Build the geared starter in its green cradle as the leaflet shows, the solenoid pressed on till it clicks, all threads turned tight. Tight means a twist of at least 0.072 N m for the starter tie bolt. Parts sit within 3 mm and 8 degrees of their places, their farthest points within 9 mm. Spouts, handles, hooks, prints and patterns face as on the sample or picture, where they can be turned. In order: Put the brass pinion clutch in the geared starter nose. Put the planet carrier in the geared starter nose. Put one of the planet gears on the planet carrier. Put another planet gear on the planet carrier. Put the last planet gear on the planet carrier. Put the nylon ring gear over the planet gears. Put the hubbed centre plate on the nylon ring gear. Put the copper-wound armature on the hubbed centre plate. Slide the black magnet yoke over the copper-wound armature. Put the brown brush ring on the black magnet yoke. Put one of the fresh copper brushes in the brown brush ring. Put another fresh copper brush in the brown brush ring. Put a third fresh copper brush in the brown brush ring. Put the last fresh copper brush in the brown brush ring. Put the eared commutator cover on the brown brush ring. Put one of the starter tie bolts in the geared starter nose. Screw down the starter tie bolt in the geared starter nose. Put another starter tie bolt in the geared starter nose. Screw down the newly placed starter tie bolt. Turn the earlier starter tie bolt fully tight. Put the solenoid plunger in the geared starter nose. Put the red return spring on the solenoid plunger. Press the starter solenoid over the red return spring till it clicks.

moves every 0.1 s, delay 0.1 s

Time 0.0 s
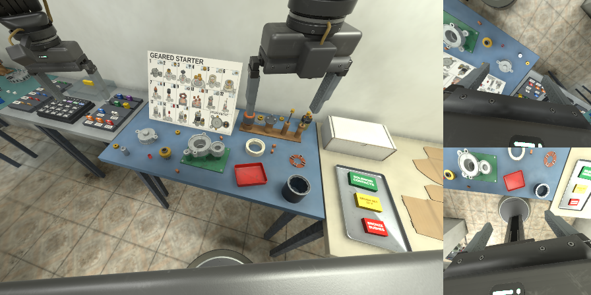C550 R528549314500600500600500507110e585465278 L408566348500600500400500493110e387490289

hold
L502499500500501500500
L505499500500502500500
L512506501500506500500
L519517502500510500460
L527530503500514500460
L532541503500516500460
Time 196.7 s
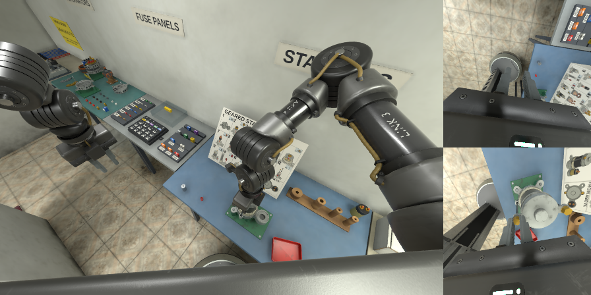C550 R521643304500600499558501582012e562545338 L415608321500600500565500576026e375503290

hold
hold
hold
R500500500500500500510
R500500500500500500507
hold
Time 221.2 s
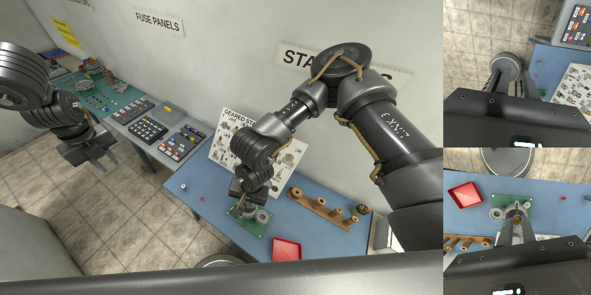C550 R520644305500600499400500509019e562545338 L415608321500600500565500576026e375503290

R500500500500440500500e498498500
R500500500500440500500
R500500500500440501500
R500500500500439501500
R501500500500439501500e498498499
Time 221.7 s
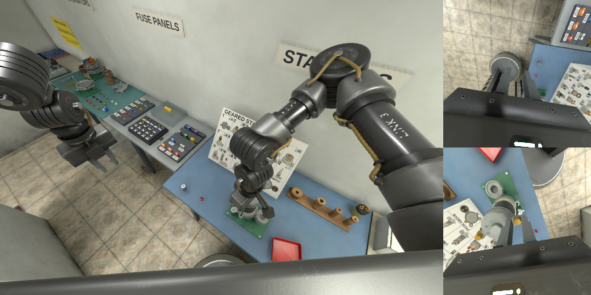C550 R520644305500600499443499418019e562545338 L415608321500600500565500576026e375503290

R501500500500440500500
R500499500500440500500
R499499499500440501500
R500500499500454501500
R501500500500476500500
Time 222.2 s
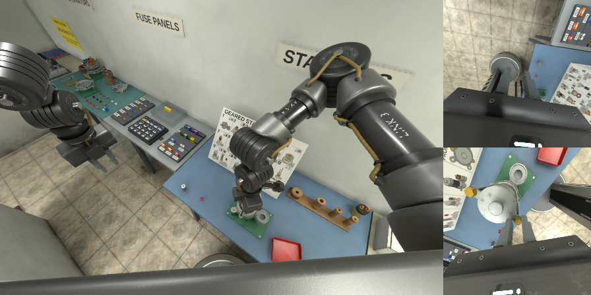C550 R520644305500600500536500407019e562545338 L415608321500600500565500576026e375503290

hold
R500500500500499500500
R500500500500500500481
hold
R500500500
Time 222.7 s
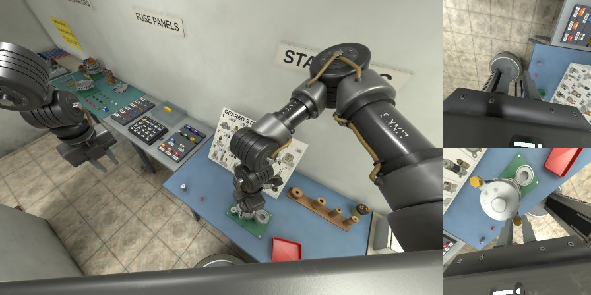C550 R521644305500600499543499410013e562545338 L415608321500600500565500576026e375503290

hold
hold
R500500501500515500500
R500500501500537500500e501498500
R500500501500554500500
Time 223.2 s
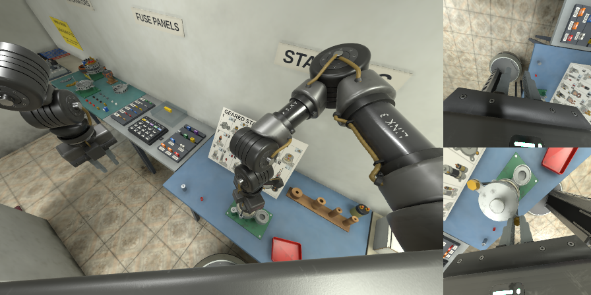C550 R520644305500600499522499402012e562545338 L415608321500600500565500576026e375503290

R500500501500560500500
R500500501500561500500e498499499
R500500501500561499500
R500500501500560499500
R500500502500560499500
